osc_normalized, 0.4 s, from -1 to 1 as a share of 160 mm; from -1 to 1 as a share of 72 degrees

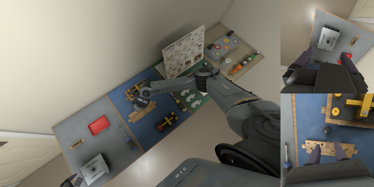R 408 -167 77, 15 4 -99, 27 -96 0, 45. L 221 325 219, 11 -9 -99, 99 14 10, 94. Base. Head -36 69. Camera 205 -33 955, 29 -22 -93, -59 -81 0

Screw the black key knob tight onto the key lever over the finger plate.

[0.285, 0.052, -0.118, -0.028, 0.103, -0.010, 0.05, 0.000, 0.000, 0.000, 0.000, 0.000, 0.000, -1.00, 0.000, 0.000, 0.000, 0.000, 0.000]
